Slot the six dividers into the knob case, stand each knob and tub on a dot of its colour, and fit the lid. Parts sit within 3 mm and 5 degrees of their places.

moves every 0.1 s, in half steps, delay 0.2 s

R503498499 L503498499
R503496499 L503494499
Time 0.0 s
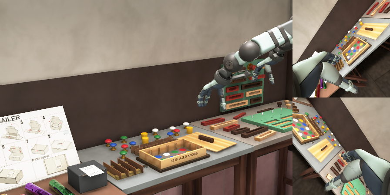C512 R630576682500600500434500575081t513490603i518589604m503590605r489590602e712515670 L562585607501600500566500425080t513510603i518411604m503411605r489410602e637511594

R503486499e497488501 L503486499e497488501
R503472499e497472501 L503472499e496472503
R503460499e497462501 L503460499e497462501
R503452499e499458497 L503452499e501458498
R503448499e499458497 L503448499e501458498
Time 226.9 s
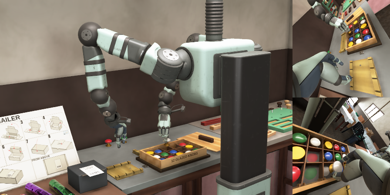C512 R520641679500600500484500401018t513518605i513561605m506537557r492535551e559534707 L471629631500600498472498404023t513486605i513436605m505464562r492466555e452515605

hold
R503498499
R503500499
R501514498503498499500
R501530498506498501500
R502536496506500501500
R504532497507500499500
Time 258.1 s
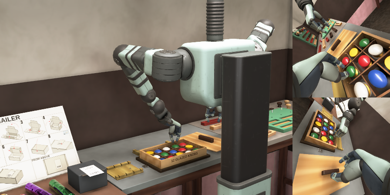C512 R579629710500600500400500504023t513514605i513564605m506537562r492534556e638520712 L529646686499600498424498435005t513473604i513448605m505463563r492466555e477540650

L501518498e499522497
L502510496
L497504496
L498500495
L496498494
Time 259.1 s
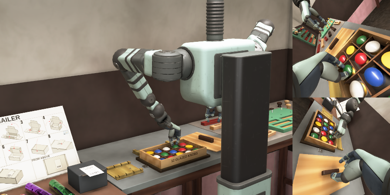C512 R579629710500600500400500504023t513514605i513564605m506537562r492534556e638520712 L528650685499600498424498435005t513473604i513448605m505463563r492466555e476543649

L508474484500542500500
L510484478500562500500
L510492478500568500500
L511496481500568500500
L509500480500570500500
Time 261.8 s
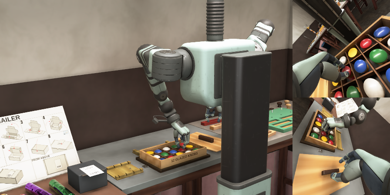C512 R579629710500600500400500504023t513514605i513564605m506537562r492534556e638520712 L535650674499600500423499564005t513473604i513448605m505463563r492466555e501541660

L498498504
L496500503
L497500501
hold
L501496498
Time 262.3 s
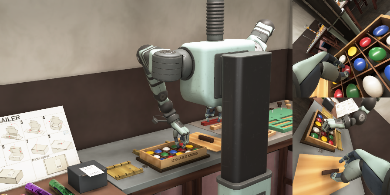C512 R579628710500600500400500504023t513514605i513564605m506537562r492534556e638520712 L534650675499600500423499564005t513473604i513448605m505463563r492466555e501541660

L510480502
L522466510e500486500
L535476514e510498502
L540494519e522514506
L528502511
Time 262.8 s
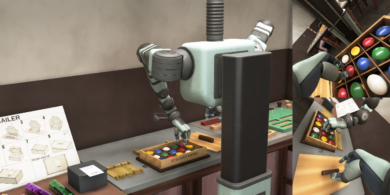C512 R579628710500600500400500504023t513514605i513564605m506537562r492534556e638520712 L538646677499600500423499564005t513473604i513448605m505463563r492466555e502539660

hold
hold
hold
hold
hold
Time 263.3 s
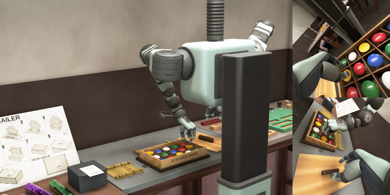C512 R579628710500600500400500504023t513514605i513564605m506537562r492534556e638519712 L543646679499600500423499564005t513473604i513448605m505463563r492466555e504541661

hold
L498512499
L496524500
L496522498
L499512497
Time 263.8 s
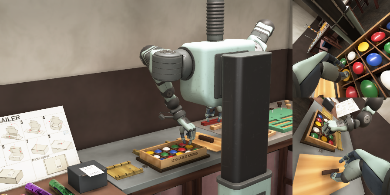C512 R579629710500600500400500504023t513514605i513564605m506537562r492534556e638520712 L542649679499600500423499564005t513473604i513448605m505463563r492466555e504543661

hold
hold
L501498498
L503498499
L503498499
L503500499
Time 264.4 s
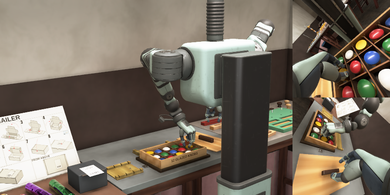C512 R579628710500600500400500504023t513514605i513564605m506537562r492534556e638520712 L542650680499600500423499564005t513473604i513448605m505463563r492466555e505545661

hold
L501496498
L502482496500494500500
L506472492500482500500
L510476489500460500500
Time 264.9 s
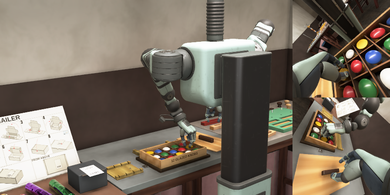C512 R579629710500600500400500504023t513514605i513564605m506537562r492534556e638520712 L543649680499600500422499562005t513473604i513448605m505463563r492466555e504544661

L510486487500442500500
L510492489501432498500
L509496491501430498500e437510475
L510498489500430500500e442516477
L511498490500432500500e455516479
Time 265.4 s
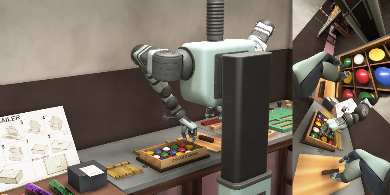C512 R579628710500600500400500504023t513514605i513564605m506537562r492534556e638519712 L546646677499600499401499514005t513473604i513448605m505463563r492466555e489541656

L511498492502432501500e463516480
L509498491502430501500e467522480
L509498491500430500500
L509500491500430500500
L511500492503432499500
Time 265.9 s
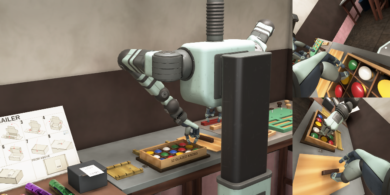C512 R579628710500600500400500504023t513514605i513564605m506537562r492534556e638519712 L548645675499600498411498455005t513473604i513448605m505463563r492466555e479547651

L511500490502432501500
L512502488500430500500e523540508
L512504488500436500500e527550508
L508502493502462501500
L502498496502486501500
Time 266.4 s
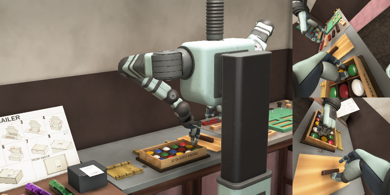C512 R579629710500600500400500504023t513514605i513564605m506537562r492534556e638520712 L552646672499600497456497410005t513473604i513448605m505463563r492466555e483557652

L498498499
hold
hold
hold
hold
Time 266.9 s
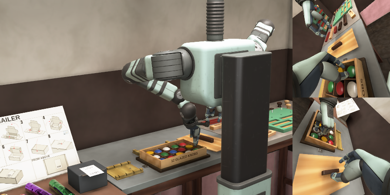C512 R579629710500600500400500504023t513514605i513564605m506537562r492534556e638520712 L552646672499600498467498406005t513473604i513448605m505463563r492466555e485559652

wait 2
L500508496
L500516496
L502518496
L502514496
L500510496
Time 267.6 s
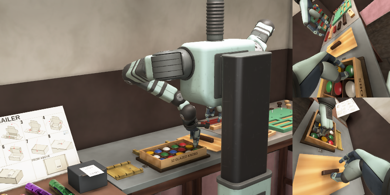C512 R579628710500600500400500504023t513514605i513564605m506537562r492534556e638520712 L552649672499600498467498406005t513473604i513448605m505463563r492466555e485560652

L499506497
L501502498
L503500499
L502498501
hold
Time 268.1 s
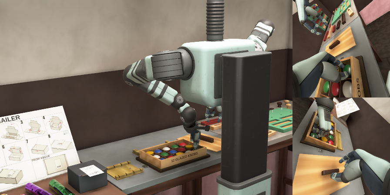C512 R579628710500600500400500504023t513514605i513564605m506537562r492534556e638520712 L553651672499600498467498406005t513474604i513448605m505463563r492466555e486561652

L500500500
L498496499
L494482504
L483468512500496500500
L465474528500484500500
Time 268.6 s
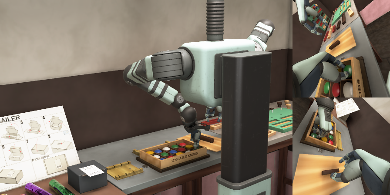C512 R579629710500600500400500504023t513514605i513564605m506537562r492534556e638520712 L552649673499600498467498406005t513474604i513448605m505463563r492466555e486560653

L450488541500476500500
L451498539500478500500e477498487
L465502528500486500500
L481504513500494500500
L495502502502498501500
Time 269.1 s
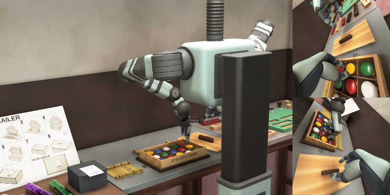C512 R579629710500600500400500504023t513514605i513564605m506537562r492534556e638520712 L542646682500600497483497402005t513474604i513448605m505463563r492466555e480557650

hold
hold
hold
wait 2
L501492483500522500500
L504488469500546500500
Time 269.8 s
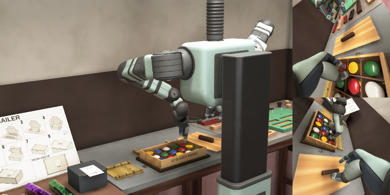C512 R579629710500600500400500504023t513514605i513564605m506537562r492534556e638520712 L541647683499600498483498401005t513474604i513448605m505463563r492466555e480557650

L504490464500558500500e471466486
L504496464501564498500
L503498466501564498500
L504498469500564500500
L505500467500564500500
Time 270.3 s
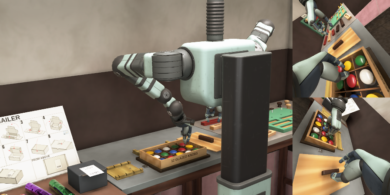C512 R579628710500600500400500504023t513514605i513564605m506537562r492534556e638520712 L542645675499600498441498420005t513474604i513448605m505463563r492466555e474548647

L505502467500564500500e502488501
L505504467500558500500
L504506464500548500500
L501504478500528500500
L500500491
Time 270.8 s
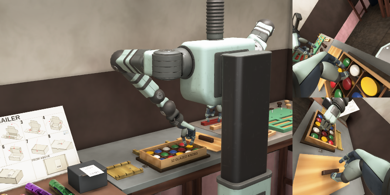C512 R579628710500600500400500504023t513514605i513564605m506537562r492534556e638520712 L543646667499600499406499465005t513474604i513448605m505463563r492466555e475544648

hold
L499500497500500500500
hold
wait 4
L502508496
L503516495
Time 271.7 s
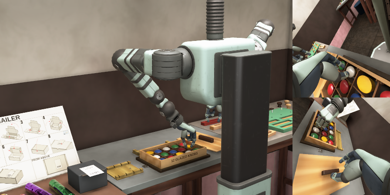C512 R579629710500600500400500504023t513514605i513564605m506537562r492534556e638520712 L543646665499600499404499473005t513474604i513448605m505463563r492466555e476544649

L502516496
L501512498
L499510497
L499506497
L499502497
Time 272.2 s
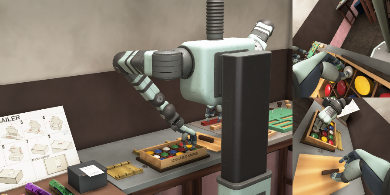C512 R579629710500600500400500504023t513514605i513564605m506537562r492534556e638520712 L544650665499600499404499473005t513474604i513448605m505463563r492466555e476548649

L497500496
L495498497
hold
hold
L499498497
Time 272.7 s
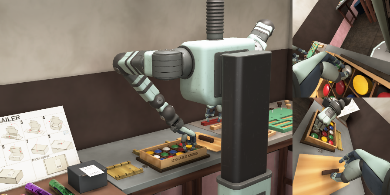C512 R579629710500600500400500504023t513514605i513564605m506537562r492534556e638520712 L543650665499600499404499473005t513474604i513448605m505463563r492466555e476548649

L499484497
L499470497
L500466496
L500468496
L499480497
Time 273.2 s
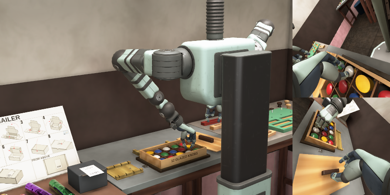C512 R579629710500600500400500504023t513514605i513564605m506537562r492534556e638520712 L543645665499600499404499473005t513474604i513448605m505463563r492466555e475543649

hold
hold
hold
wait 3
L499502513500476500500
L497504530500454500500
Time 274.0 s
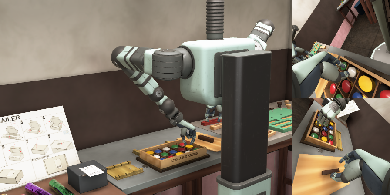C512 R579629710500600500400500504023t513514605i513564605m506537562r492534556e638520712 L543643665499600499404499471005t513474604i513448605m505463563r492466555e475541648

L497504534500442500500e490524493
L496502531500438500500e494530493
L495502529500436500500
L496504527502436501500
L498506528502436501500
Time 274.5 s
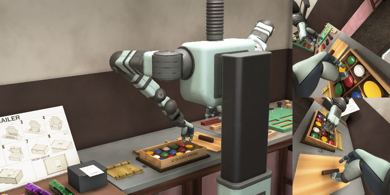C512 R579628710500600500400500504023t513514605i513564605m506537562r492534556e638519712 L542644673499600497431498428005t513474604i513448605m505463563r492466555e474547647

L497504530500436500500
L497506530500442500500
L498508528502452501500e525534514
L499504517502472501500e515528505
L498500504500490500500e504510502
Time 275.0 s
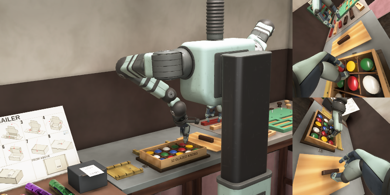C512 R579629710500600500400500504023t513514605i513564605m506537562r492534556e638520712 L541647682499600498479498402005t513474604i513448605m505463563r492466555e480555651

hold
hold
hold
hold
hold
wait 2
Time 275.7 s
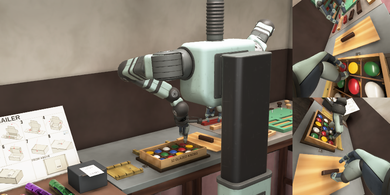C512 R579629710500600500400500504023t513514605i513564605m506537562r492534556e638520712 L541647683499600498484498401005t513474604i513448605m505463563r492466555e481556651

L499512497
L501524498
L502522496
L499512497
hold
hold
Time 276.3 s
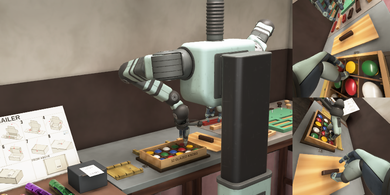C512 R579629710500600500400500504023t513514605i513564605m506537562r492534556e638520712 L541651683499600498484498401005t513474604i513448605m505463563r492466555e482558651

L502500496
hold
L503500499
L503498499
hold
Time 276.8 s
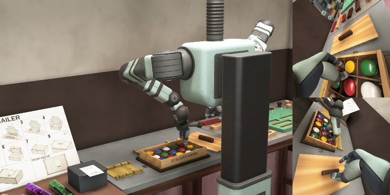C512 R579628710500600500400500504023t513514605i513564605m506537562r492534556e638520712 L542651683499600498484498401005t513474604i513448605m505463563r492466555e482559651

L501496498
L501484498
L499470497
L500464496
L499468497
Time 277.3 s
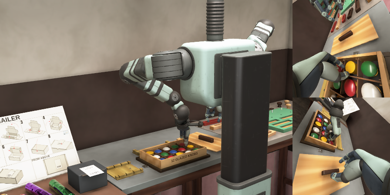C512 R579629710500600500400500504023t513514605i513564605m506537562r492534556e638520712 L542649683499600498484498401005t513474604i513448605m505463563r492466555e482557651

L499482497
L499494497
hold
hold
hold
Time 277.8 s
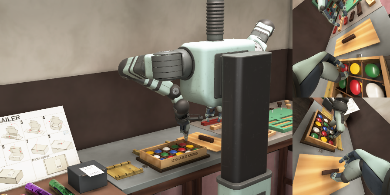C512 R579629710500600500400500504023t513514605i513564605m506537562r492534556e638520712 L542644683499600498484498401005t513474604i513448605m505463563r492466555e481554651

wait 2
B495500500
B483500500
B468499501
B458499501
B459499501
B469499500
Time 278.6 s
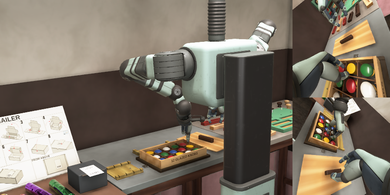C512 R584629703500600500400500504023t513514605i513564605m506537562r492534556e646519702 L547644676500600497484497401005t513474604i513448605m505463563r492466555e489554642

B485499500
hold
hold
hold
hold
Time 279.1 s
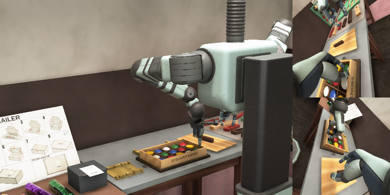C512 R591628693500600500400500504023t513514605i513564605m506537562r492534556e650520696 L554644666499600498484498401005t513474604i513448605m505463563r492466555e493554635

hold
hold
hold
hold
hold
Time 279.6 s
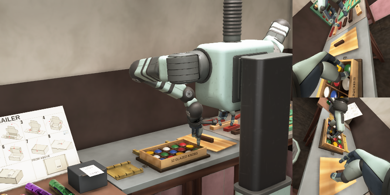C512 R591628693499600500400499504023t513514605i513564605m506537562r492534556e650520696 L555644666499600498484498401005t513474604i513448605m505463563r492466555e494554635

hold
Rt500498500i500503501m500500503
Rt500491500i501511501m499503517r499499509
Rt500482500i503517500m498521536r498508532
Rt500478499i505521498m498542539r497532545
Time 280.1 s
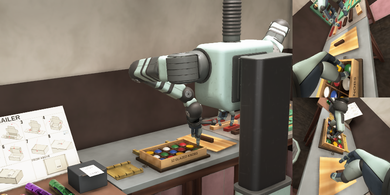C512 R591628694500600500400500504025t513514605i513566606m506536564r492534556e650520696 L554644667499600498484498401005t513474604i513448605m505463563r492466555e494554635

Rt500483498m499549526r498554536
Rm500534509r499549516
Rm500518500r501524502
Rr500512498
R498500499t500501500i500499500m500500499r500501499 L500496496
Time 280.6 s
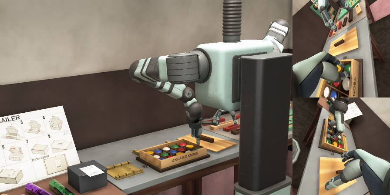C512 R591629694500600500400500504081t513490603i518589604m503587606r489585603e650520696 L554644667499600498484498401005t513474604i513448605m505463563r492466555e494554635

R490506513500490500500t500505501i500495501m500494500r500497499 L494478495500502500500
R477516529500476500500t500508501i500492501m500490500r500491500 L481458493500504500500
R464524545500458500500t500510500i500490500m500489500r500490500 L452454489500508500500
R457530555501444498500t500511500i500490500m500489500r500489500 L422462483500510500500
R454532556501436498500t500511500i500490500m500489500r500489500 L401476480500512500500e409468422
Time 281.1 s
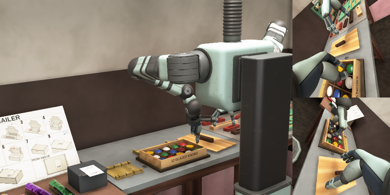C512 R588631699500600500400500491073t513496604i517582605m503581605r490581602e642522700 L551638666500600498482498402005t513474604i513448605m505463563r492466555e488547632

R453530553500434500500t500511500i500490500m500489500r500489500 L396490478500516500500
R456534552500436500500t500511500i500489500m500488500r500489500 L396496476500518500500
R460538552502442501500t500511500i500490500m500495500r500495500 L398498477500518500500
R471540537501458503500t500503500i500495500m500495500r500495500 L398498477500516500500
R484536521500476500500t500503500i500496500m500497500 L396498478502516501500
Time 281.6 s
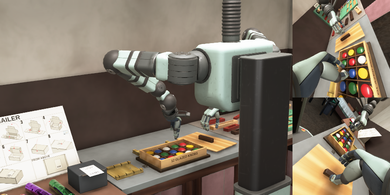C512 R575641714500600500423500436040t513512604i517566605m503564605r490564602e616534707 L524633661500600498469498405005t513474604i513448605m505463563r492466555e466540608

R494522508500490500500t500499500i500499500m500499500 L396500478501516503500e473490426
Rt500504500i500497500m500499500 L398500477499516502500e479490433
Rt500501500i500499500 L400498478498514499500e486494445
Rt500502500i500498500m500499500 L404500479500512500500
Ri500501500 L423500481500508500500
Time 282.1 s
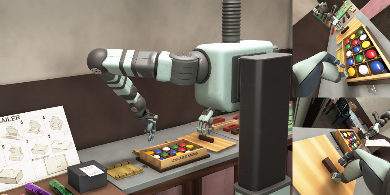C512 R572647719500600500435500424032t513517604i517560605m503562605r490561602e611542708 L496633655500600498455498411005t513474604i513448605m505463563r492466555e458536588

L443498489500504500500
L472500494
L493498497499502502500
hold
L503498499
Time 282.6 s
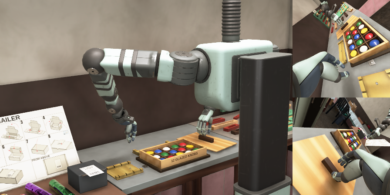C512 R572648719500600500435500424031t513517604i517561605m503561605r490561602e611542708 L480634652500600498449498414005t513474604i513448605m505463563r492466555e458536583

hold
hold
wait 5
R502498501 L503498499
L504498500
hold
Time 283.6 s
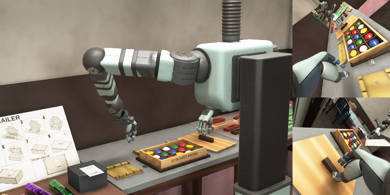C512 R572648719500600500435500424031t513517604i517561605m503561605r490561602e611542708 L480633652499600498449498414005t513474604i513448605m505463563r492466555e458536583

hold
hold
R504514497
R504528495503500499500
R504532495
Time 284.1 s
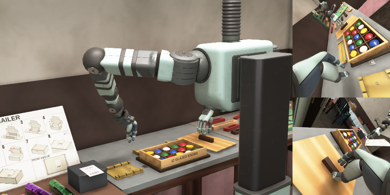C512 R572649719500600500435500424031t513517604i517561605m503561605r490561602e611543708 L480633652499600498449498414005t513474604i513448605m505463563r492466555e458535583

R502528496
R502516496
hold
hold
hold
